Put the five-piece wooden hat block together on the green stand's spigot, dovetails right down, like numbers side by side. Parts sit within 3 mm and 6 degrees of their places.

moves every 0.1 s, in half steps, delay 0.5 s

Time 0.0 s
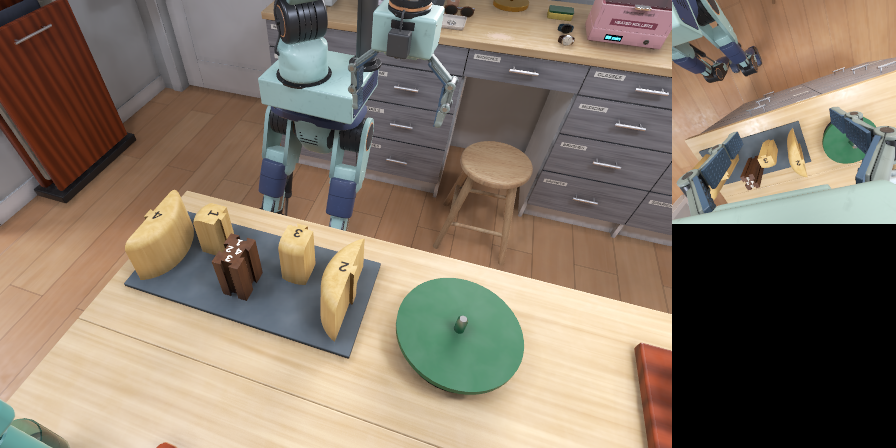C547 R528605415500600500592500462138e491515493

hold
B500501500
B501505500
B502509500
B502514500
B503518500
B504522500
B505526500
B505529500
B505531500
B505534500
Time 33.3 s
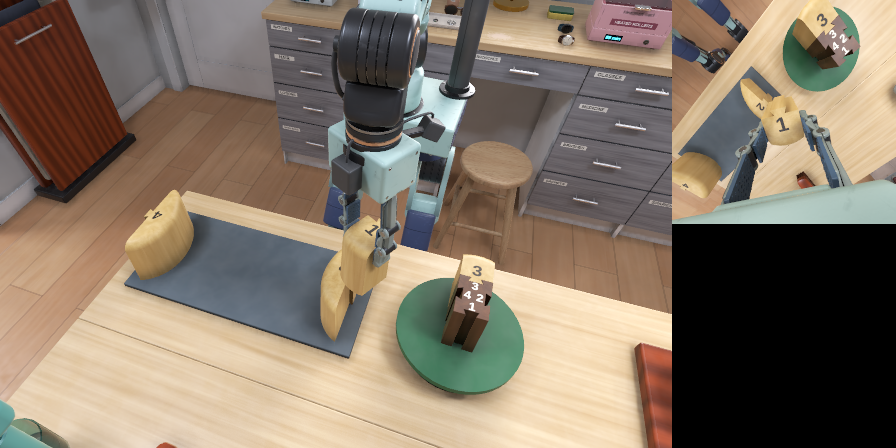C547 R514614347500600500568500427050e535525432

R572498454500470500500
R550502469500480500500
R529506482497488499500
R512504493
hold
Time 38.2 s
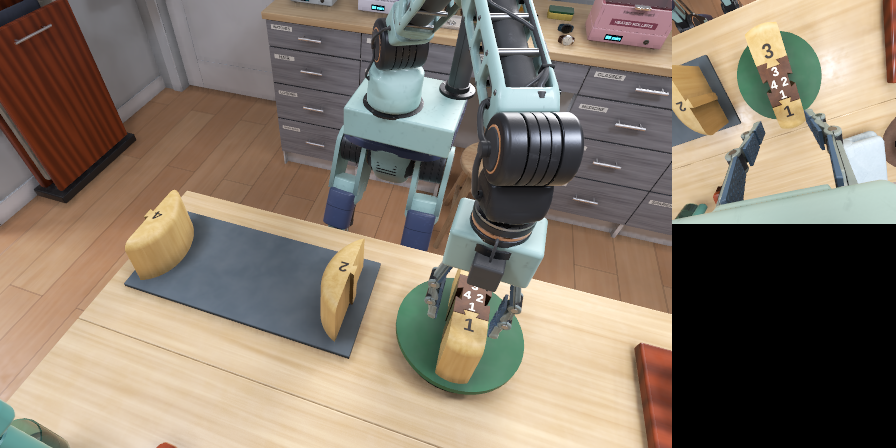C547 R543626327502600499590498457071e545542414

R389498557502572499500
R391500557503572501500
R391504557503572501500e484494509
R391506557503574501500
R392508554502572499500
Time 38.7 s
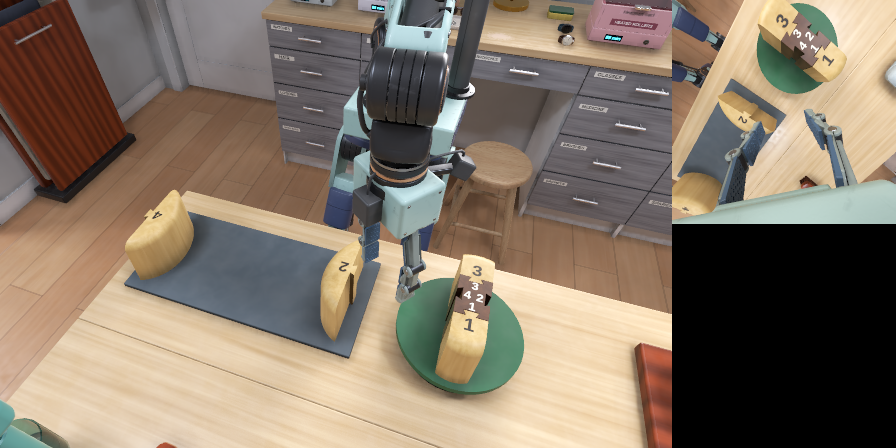C547 R515620341502600499546498411071e538531425

R391510555502572499500
R389512557503572501500
R391514557503572501500
R391516557501572502500
R391518555501572502500
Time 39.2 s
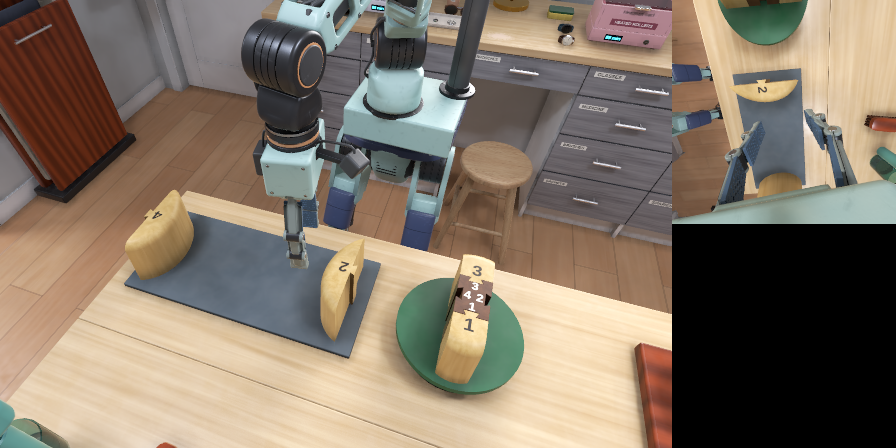C547 R485620357501600499478499403071e532528429

R392520554501572502500
R394524553501570502500
R394526553501570502500
R393532556500570500500
R396536553501568502500
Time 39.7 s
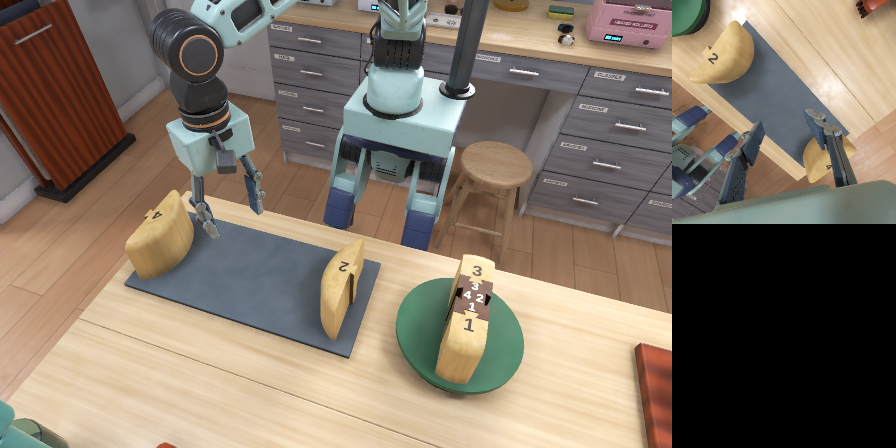C547 R455624373501600499420501440071e522530427

R414540543501558502500
R434540533501544502500
R457536522501526502500
R478528511499514503500
R494514502
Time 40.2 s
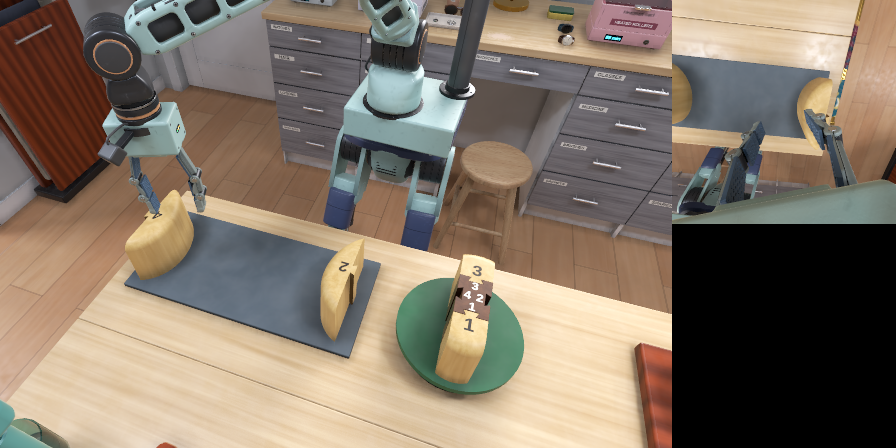C547 R425632388501600500400501503071e506540422

hold
hold
hold
R502506499
R503516501
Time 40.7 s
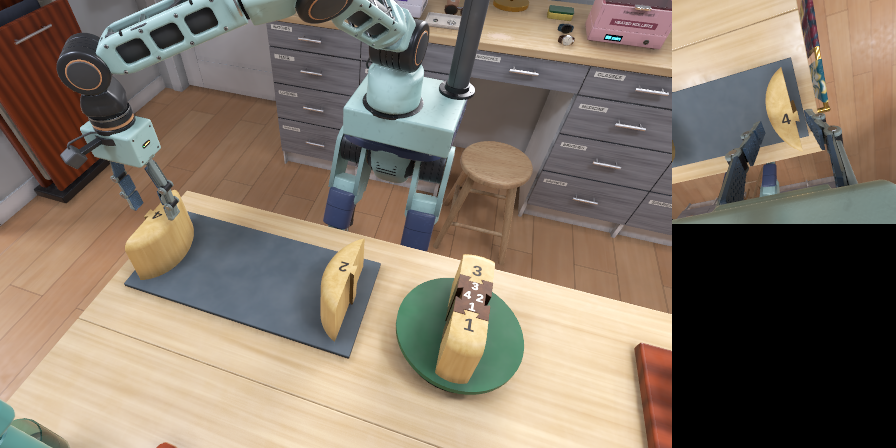C547 R412641395500600500406500533071e494550420

R503528501502500499500e500514489
R501534502e499518487
R500530500
R500520500
R500510500
R500506500
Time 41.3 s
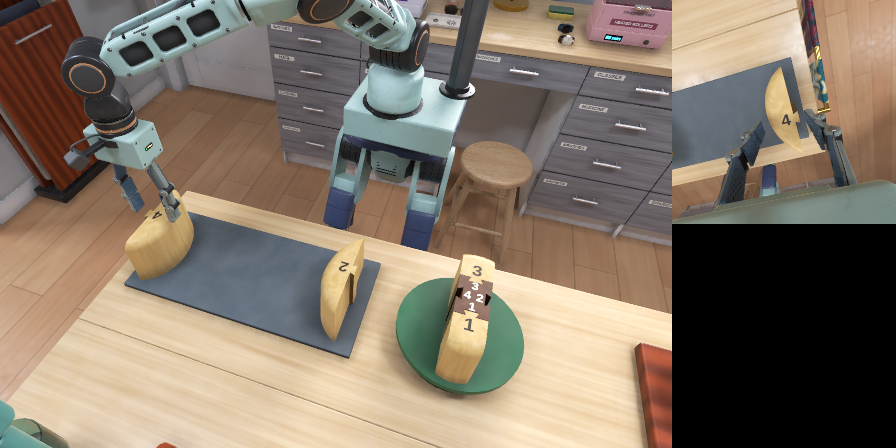C547 R412643395500600500406500533071e494550420

R500504500
hold
R500500500500500500460
R500500500500500500460
R500500500500500500460
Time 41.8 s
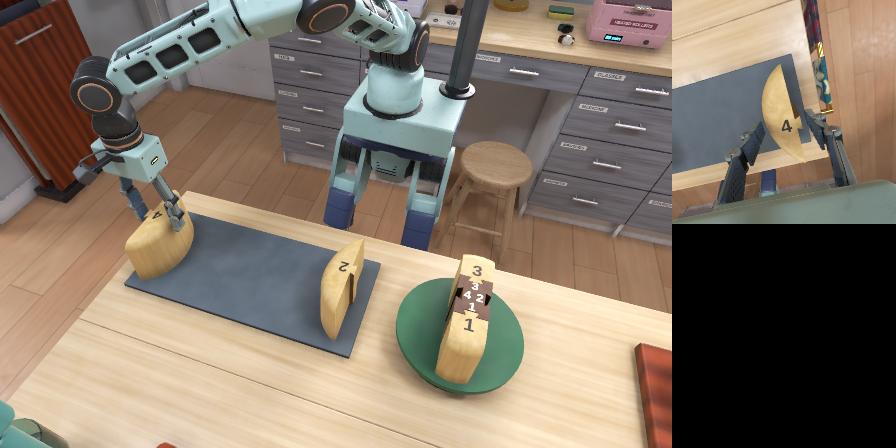C547 R412649395500600501406500533071e494553418

R500500500500500500460
R500500500500500500490
R500500500500500500490
R500500500500500500490
hold
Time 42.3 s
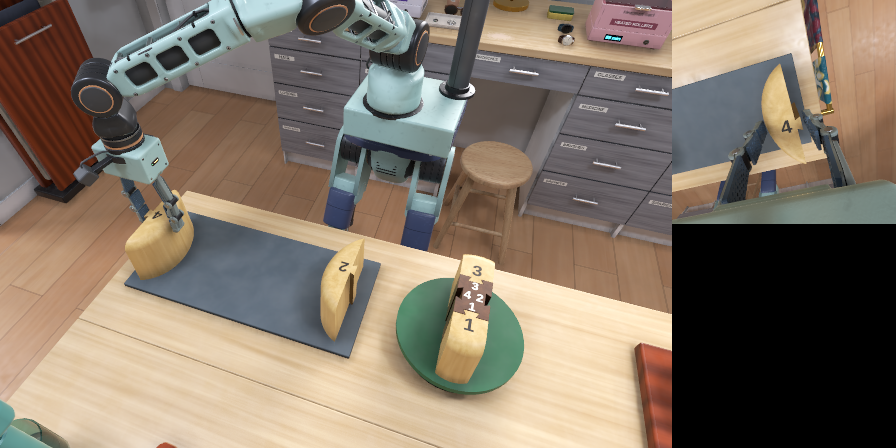C547 R412650395500600501406500533059e494554417

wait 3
R502488499500498500500
R509476496500494500500
R528460489498482501500
R548446481500468500500
R569442474500454500500
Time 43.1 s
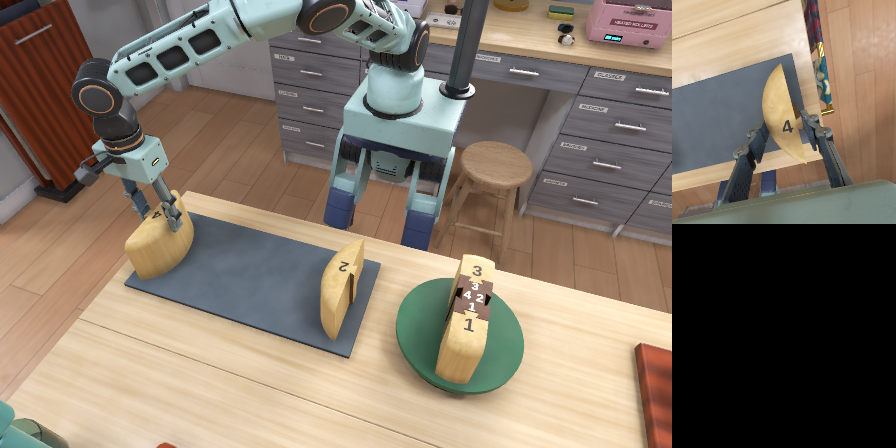C547 R412650395500600501406500533055e494553417

R587444465499440498500
R597448463499434498500
R597452463502432499500
R598458460502430499500
R600460460499430498500
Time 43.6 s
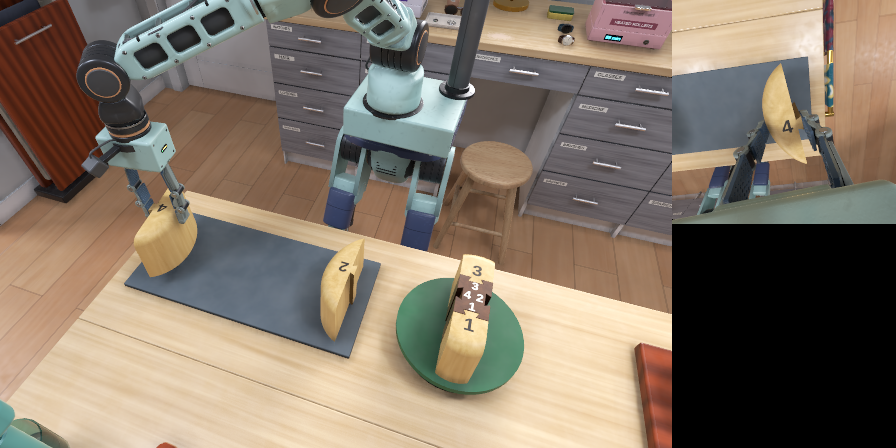C547 R420640392500600500401500515055e499548419

R602462459499430498500
R601462462499430498500
R604466458499428498500
R605468460499428498500
R604468458499428498500
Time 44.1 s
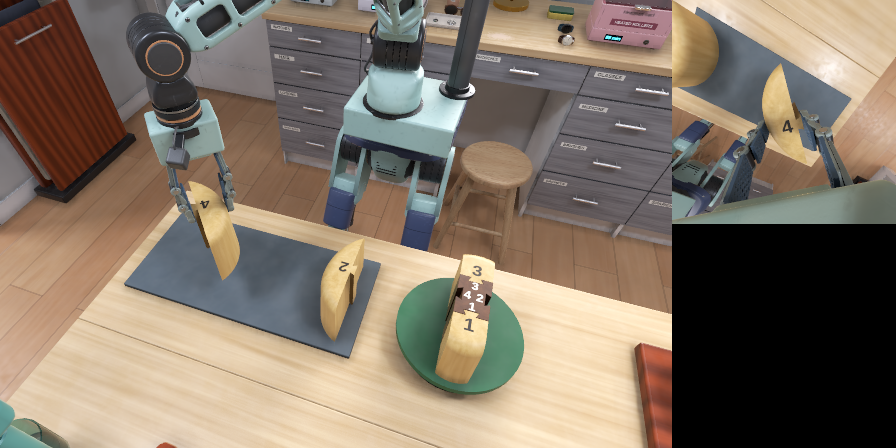C547 R447628381500600501412500452055e517533426

R604468458499428498500
R604472458499428498500
R604472458500428500500
R604474458500428500500
R606476457499426498500e526502496
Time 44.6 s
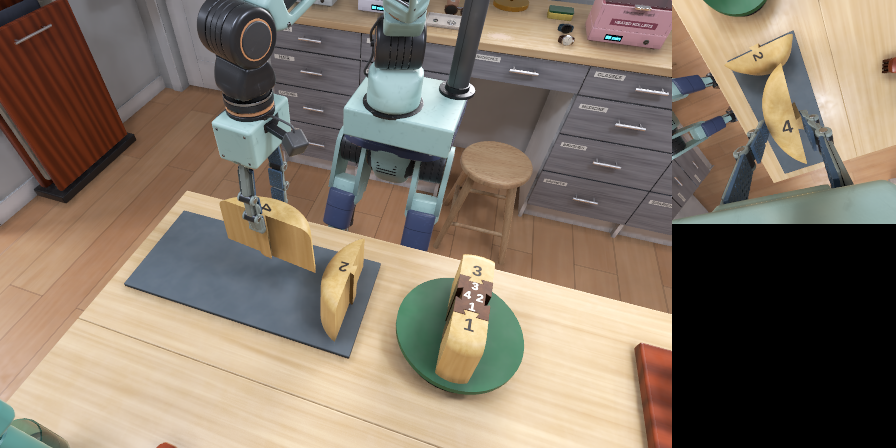C547 R475618370500600500463500407055e528524435

R608478457499426498500
R604480458499426498500
R602484459499428498500
R600488460499430498500
R589494464499438498500
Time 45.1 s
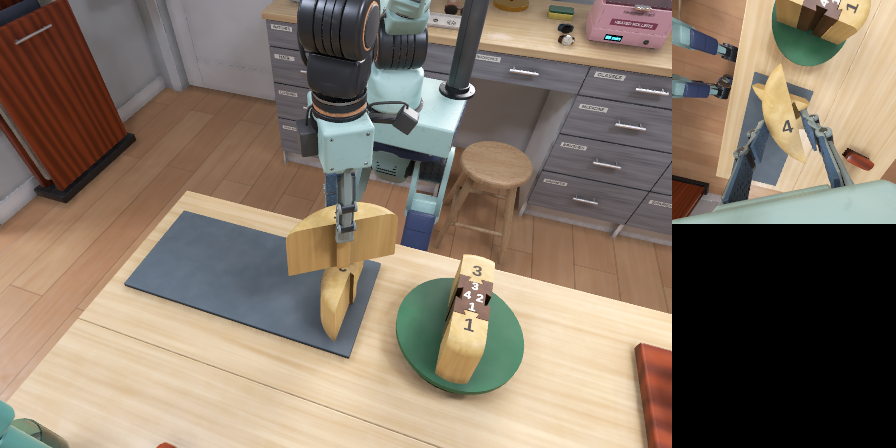C547 R504611358500600500532500405055e535522439

R571502473499452498500
R545508482497470499500
R524510490497484499500
R507506497500492500500
hold
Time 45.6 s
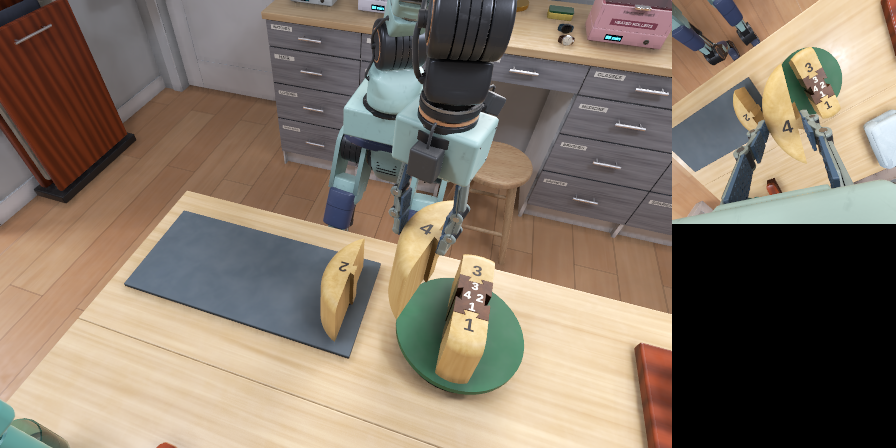C547 R533607346501600501585500448055e541525434

R500498500
hold
hold
R498504501
R499510503499502498500
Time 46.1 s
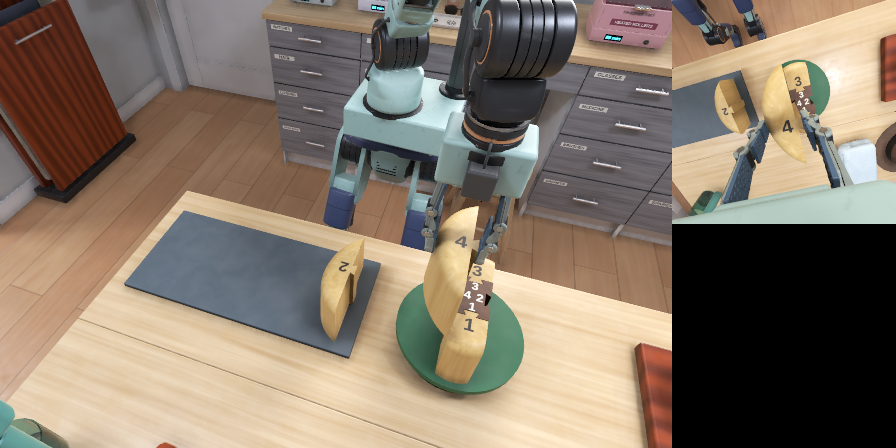C547 R542609343501600500594500467055e543527431

R501512502
R500510500
R502512499
R502514499
R502508499
hold
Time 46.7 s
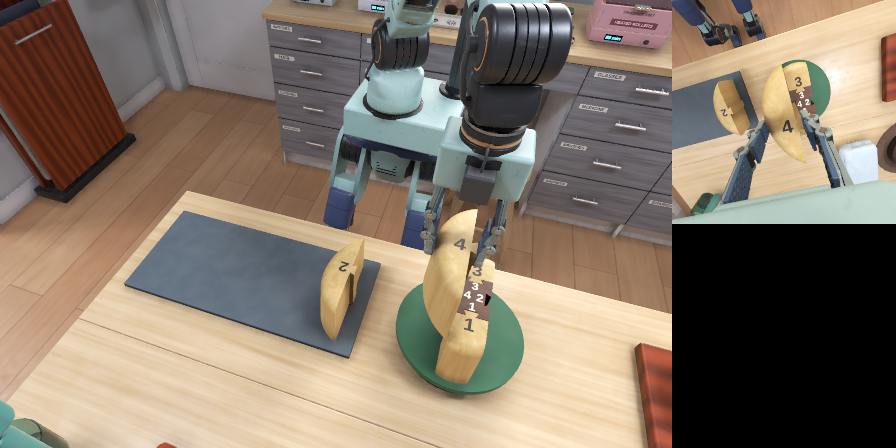C547 R542611343501600500594499466055e543527431

hold
hold
R500516500
R500536500
R500556500
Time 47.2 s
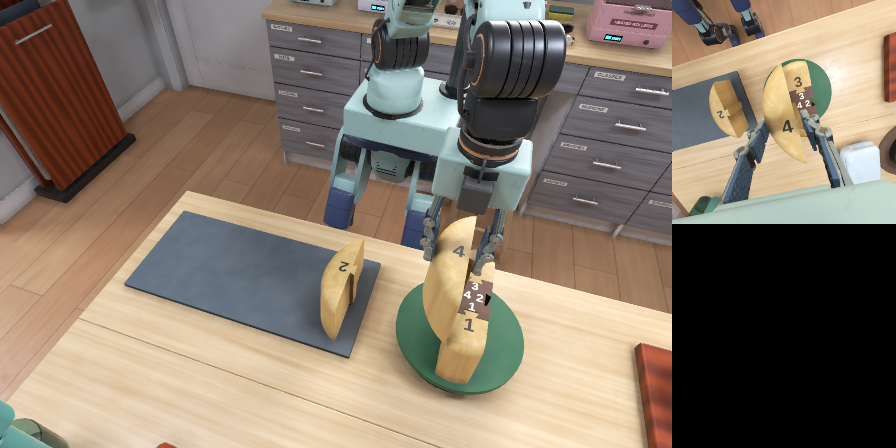C547 R542614343501600500594499466055e543527430

R500562500
R500554500
R500540500
R500522500
R500510500
R500502500501500502500
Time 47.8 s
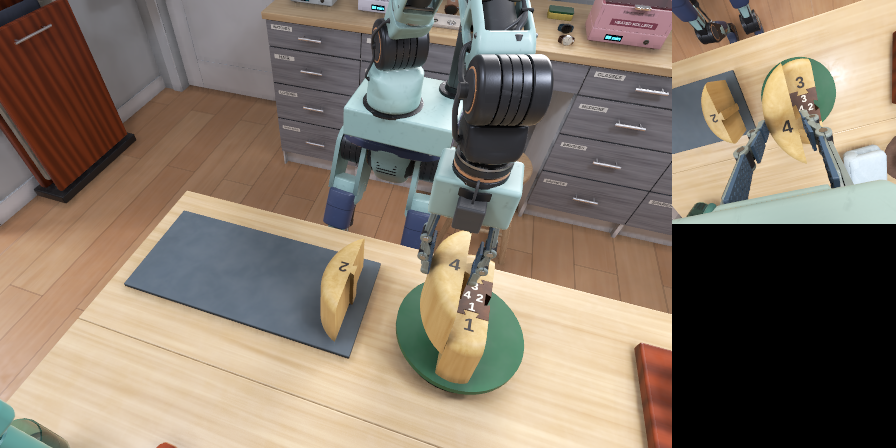C547 R542624343501600500594499466055e544529428

R500500500
hold
hold
R500500500500500500517
hold
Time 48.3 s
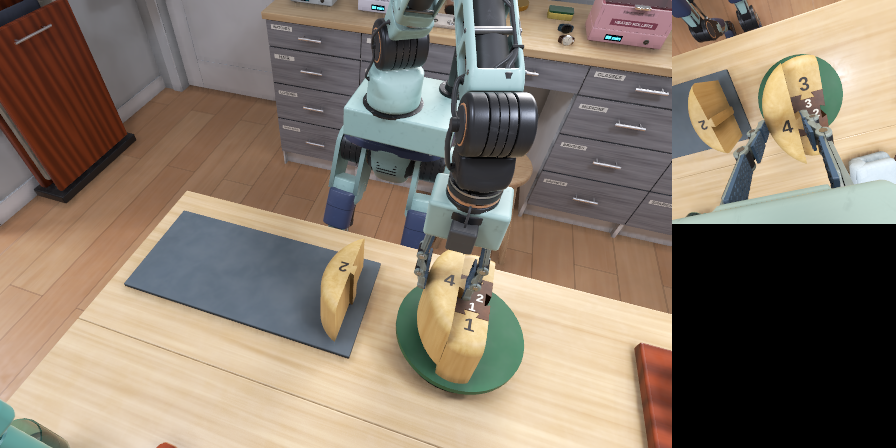C547 R542632343501600500594499466055e544531426

hold
hold
hold
hold
R495492504
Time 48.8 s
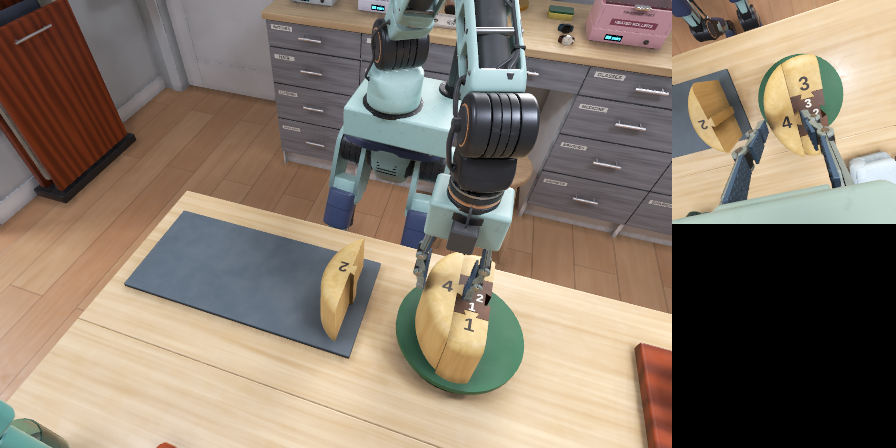C547 R542632343501600500594499466063e544531426

R488484507
R467478515
R448480525
R430486535
R418492542
R416502543
R413512541
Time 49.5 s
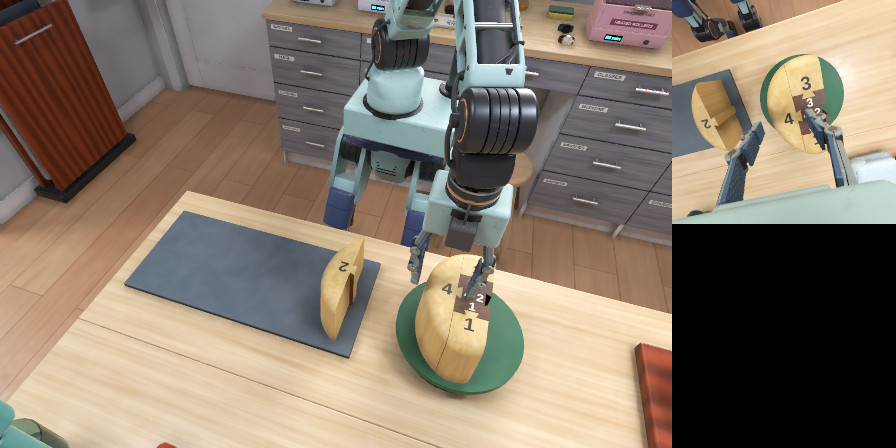C547 R541630344501600500594499466072e544530427

R417524540
R422534538501498502500
R441542530
R457548522
R478542511
